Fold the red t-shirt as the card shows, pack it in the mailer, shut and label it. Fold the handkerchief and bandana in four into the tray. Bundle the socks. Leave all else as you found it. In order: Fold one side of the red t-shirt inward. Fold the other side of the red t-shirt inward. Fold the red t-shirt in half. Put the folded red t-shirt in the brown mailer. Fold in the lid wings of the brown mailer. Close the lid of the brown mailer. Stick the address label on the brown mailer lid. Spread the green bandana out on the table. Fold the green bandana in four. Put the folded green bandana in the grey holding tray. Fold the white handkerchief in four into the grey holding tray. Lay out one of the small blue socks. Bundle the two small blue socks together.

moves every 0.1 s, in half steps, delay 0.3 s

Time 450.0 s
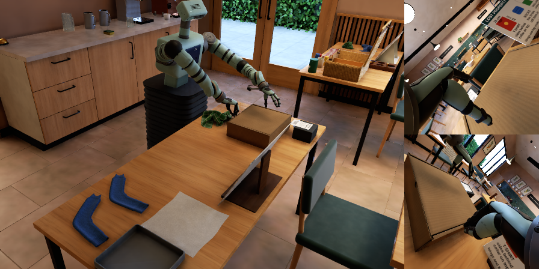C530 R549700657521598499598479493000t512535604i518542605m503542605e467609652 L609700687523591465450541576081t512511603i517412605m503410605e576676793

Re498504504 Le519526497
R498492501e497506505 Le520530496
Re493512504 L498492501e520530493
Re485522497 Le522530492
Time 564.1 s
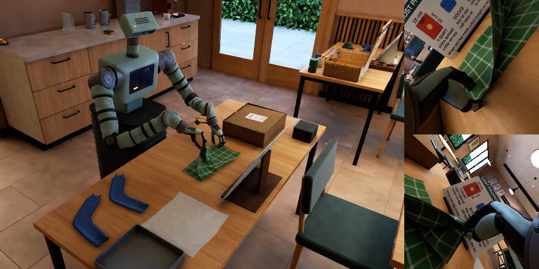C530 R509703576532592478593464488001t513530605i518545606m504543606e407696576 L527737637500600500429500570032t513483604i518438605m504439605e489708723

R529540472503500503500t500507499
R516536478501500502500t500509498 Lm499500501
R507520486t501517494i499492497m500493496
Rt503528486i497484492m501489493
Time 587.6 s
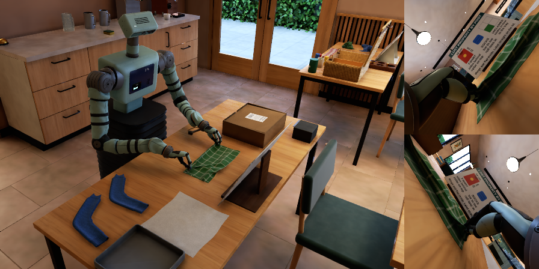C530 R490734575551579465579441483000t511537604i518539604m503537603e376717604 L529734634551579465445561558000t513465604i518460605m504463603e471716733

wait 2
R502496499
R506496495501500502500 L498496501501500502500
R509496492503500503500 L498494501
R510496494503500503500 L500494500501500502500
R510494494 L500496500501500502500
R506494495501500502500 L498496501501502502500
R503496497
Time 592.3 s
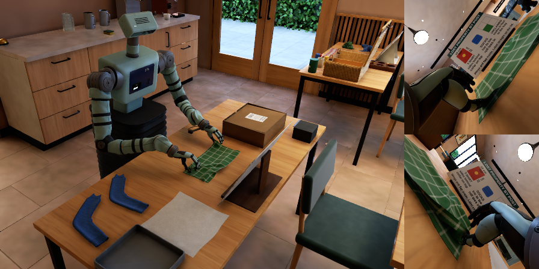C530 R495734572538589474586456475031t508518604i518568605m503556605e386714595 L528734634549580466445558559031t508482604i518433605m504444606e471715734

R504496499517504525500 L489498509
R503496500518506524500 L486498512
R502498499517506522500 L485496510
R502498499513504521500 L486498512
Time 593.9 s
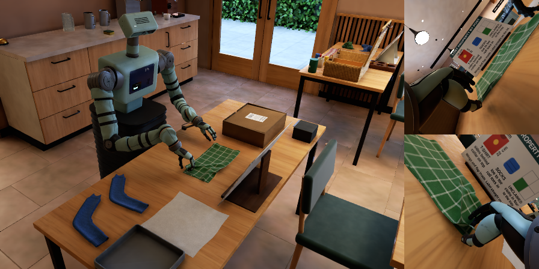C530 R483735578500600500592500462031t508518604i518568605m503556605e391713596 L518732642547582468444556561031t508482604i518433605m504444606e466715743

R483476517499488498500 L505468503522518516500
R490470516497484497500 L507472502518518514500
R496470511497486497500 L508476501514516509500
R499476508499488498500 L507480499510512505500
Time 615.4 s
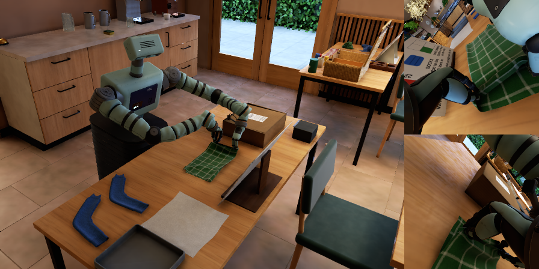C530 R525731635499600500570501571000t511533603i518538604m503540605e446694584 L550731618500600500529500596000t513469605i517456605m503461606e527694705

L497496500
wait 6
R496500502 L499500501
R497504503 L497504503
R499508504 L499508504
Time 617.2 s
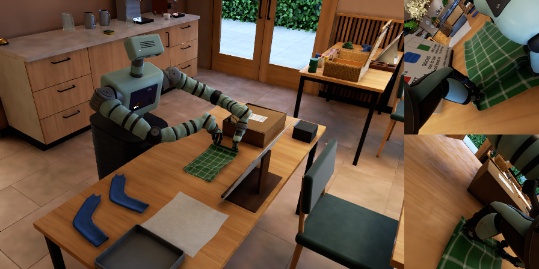C530 R526736637500600499571501571000t511533603i518538604m503540605e446696587 L551736620500600500529500596000t513469605i517456605m503461606e526696706

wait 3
Rt505522490i498488493m501496496
Rt503501499i500507501m500510500
Rt502486501i501520501m500516500
Rt503482502i500519501m500514500
Rt502484501i499517499m500513500
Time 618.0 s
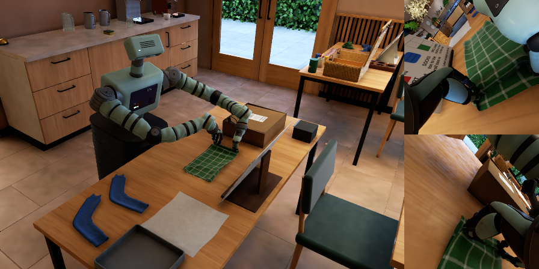C530 R526736637500600499571501571000t510533603i518540605m503542605e446696587 L551736620500600500529500596000t513469605i517456605m503461606e526696706

Rt500493500i499508499
Ri500503500
hold
hold
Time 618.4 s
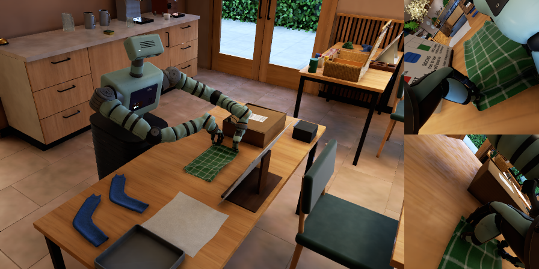C530 R526736637500600499571501571029t513518604i518560605m503559605e446696587 L551736620500600500529500596000t513469605i517456605m503461606e526696706

Ri500499500
hold
R497498500500498500500
hold
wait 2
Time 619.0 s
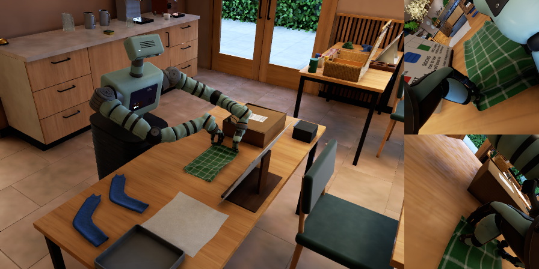C530 R526736637500600499570501571032t513517604i518561605m503562605e446696587 L551736620500600500529500596000t513469605i517456605m503461606e526696706

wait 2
R496498499
R496500499
R497502500
R497504500
R497502500
R497500500
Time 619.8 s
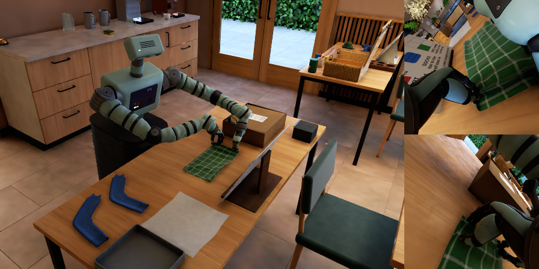C530 R526737637500600499570501571032t513517604i518561605m503562605e446696588 L551736620500600500529500596000t513469605i517456605m503461606e526696706

R497500500t500501500
hold
hold
hold
hold
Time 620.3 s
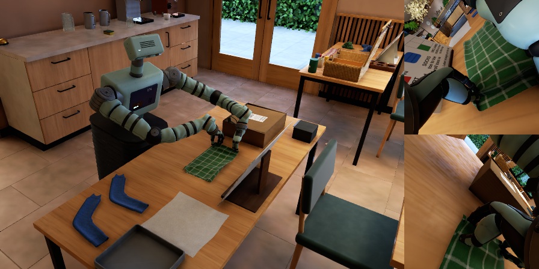C530 R526738637500600499570501571032t512517604i518561605m503562605e446696588 L551736620500600500529500596000t513469605i517456605m503461606e526696706

hold
Rt500505500i500496500m500496500
R497502500
Ri500495500m500496500
Rt501504500i500495500m500496500
R497504500t501504500i500495500m500496500
Rt501505500i500495500m500496500
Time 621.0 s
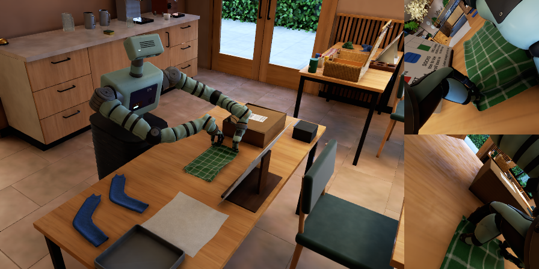C530 R526738637500600499570501571026t512519604i518558605m503558605e446696588 L551736620500600500529500596000t513469605i517456605m503461606e526696706

Ri500494500m500496501
Rt501506500i500494500m500496501
R499504499i500494500m500495500
Rt500506500i500493500m500494500
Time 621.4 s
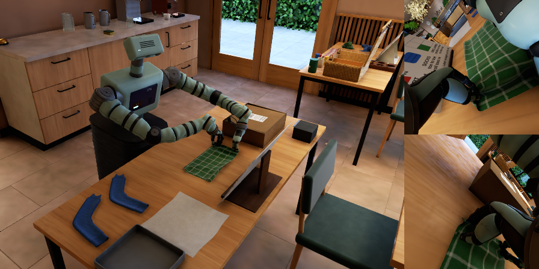C530 R526738637500600499570501571018t512521605i518552606m503553605e446696588 L551736620500600500529500596000t513469605i517456605m503461606e526696706

Rt500502500i500493500m500494500
R496504499i500492499m500494500
Rt500501499i500492497m500494499
Ri500493498m500493499
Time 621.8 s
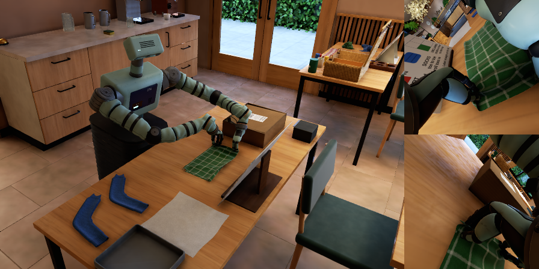C530 R526737637500600499570501571010t513523605i518546607m503546606e446696588 L551736620500600500529500596000t513469605i517456605m503461606e526696706

hold
Rt501508498i499499499m501498498
Rt502524493i498490495m501493496
Rt504535485i497482490m501489493
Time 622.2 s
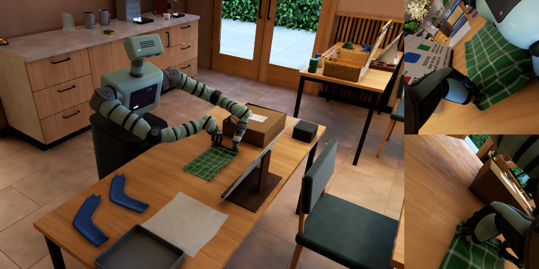C530 R526738637500600499570501572006t512522605i518539605m503542606e446696588 L551736620500600500529500596000t513469605i517456605m503461606e526696706

R497502500t505536482i498481488m501489493
Rm501490494
hold
Rt504535482i497479487m501489494
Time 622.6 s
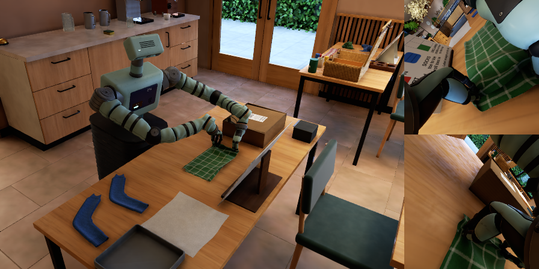C530 R526738637500600499570501572000t513527604i517538604m504539604e446696588 L551736620500600500529500596000t513469605i517456605m503461606e526696706

R497502500
R497504500m502488494
Rt504535481i497478486
Ri496478486m501488493
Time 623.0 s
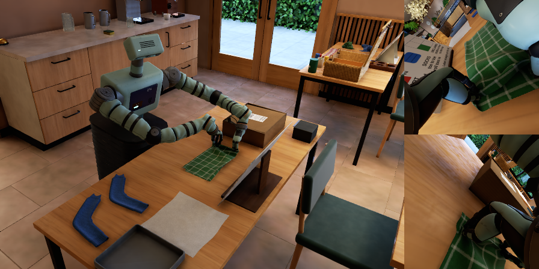C530 R526738637499600499570501572000t513528604i518539604m504539604e446696588 L551736620500600500529500596000t513469605i517456605m503461606e526696706

Rt505536481
hold
hold
Rt505537480m501487492
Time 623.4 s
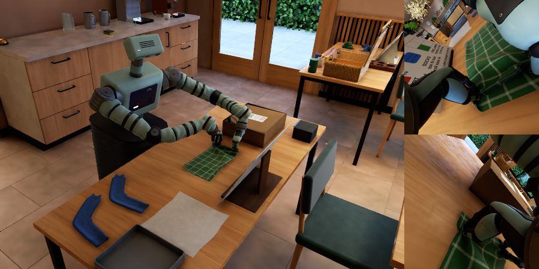C530 R526738637500600499570501572000t513527604i518538604m503539605e446696588 L551736620500600500529500596000t513469605i517456605m503461606e526696706

hold
R497506500
hold
R497504500m501487492
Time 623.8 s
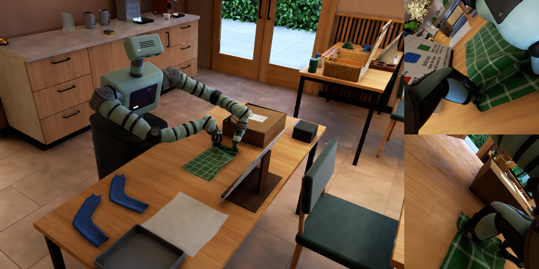C530 R526738637499600499570501572000t513528604i518538604m504539605e446696588 L551736620500600500529500596000t513469605i517456605m503461606e526696706

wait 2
R497500500 L497494500
R496494499 L497492500
R496484499 L499486499501498501500
R496474496503502500500 L497480497
R493470493 L494476497
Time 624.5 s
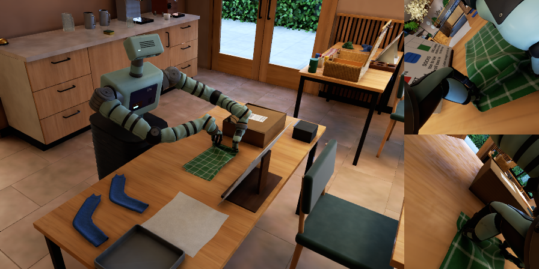C530 R526738637499600499570501572000t513528604i518538604m504539605e446696588 L551736620500600500529500596000t513469605i517456605m503461606e526696706

R490472493 L491476495
R491478495 L493480493
R494486495 L494486495
hold
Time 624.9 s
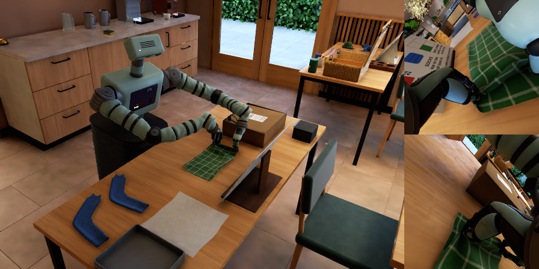C530 R525733636499600500570500571000t513528604i518538604m504539605e445695585 L551732619500600500528500596000t513469605i517456605m503461606e527694706

hold
hold
hold
R497496500
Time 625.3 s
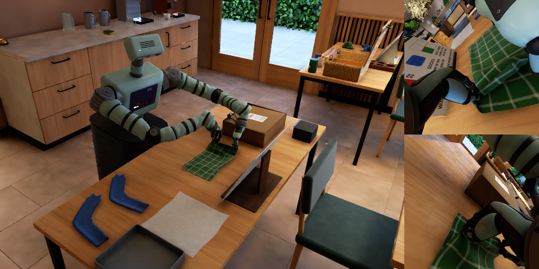C530 R525731635499600500570500571000t513528604i518538604m504539605e445694584 L550730618499600500528500596000t513469605i517456605m503461606e527693705

hold
R497500503 L499500501
R497504506499500499500 L499504504
R499508510497498500500 L499510507
R498512511496498502500 L499514510500500497500
R498514511 L499514510
R499512513499500501500 L499512510
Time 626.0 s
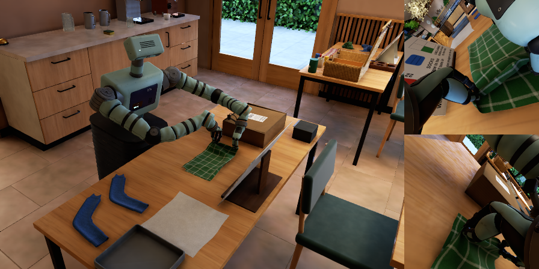C530 R525732636499600499570501572000t513528604i518538604m504539605e446694586 L550732619499600500528500596000t513469605i517456605m503461606e527694706

R499508507 L499508507500502500500
R499504504497500500500 L499504504
R497500503
L497498500
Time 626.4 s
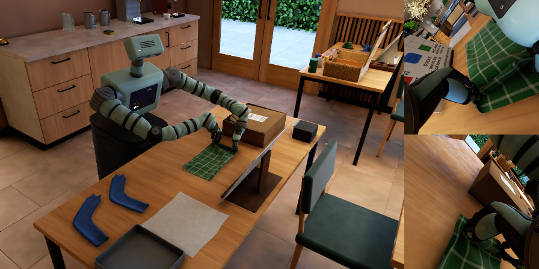C530 R526736638498600497570503572000t513528604i518538604m504539605e447695588 L551735621500600500529500596000t513469605i517456605m503461606e526696707

hold
hold
R499496501t504535482i496480487m501488492
R500496506t502523491i499492495m500499497
R502498507500502500500t500501499i500514502m500511499
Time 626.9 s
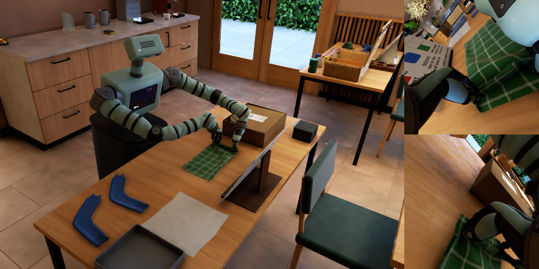C530 R526736639498600496569504572000t513528604i518538604m504539605e447695589 L551736622500600500529500596000t513469605i517456605m503461606e526696708

R500498506t500487500i501522501m500520500
R500496506t501484500i503520500m500519500
R502496504i502515500m500516501e507488504
R502496504t500495500i501507500m500507500e509484503
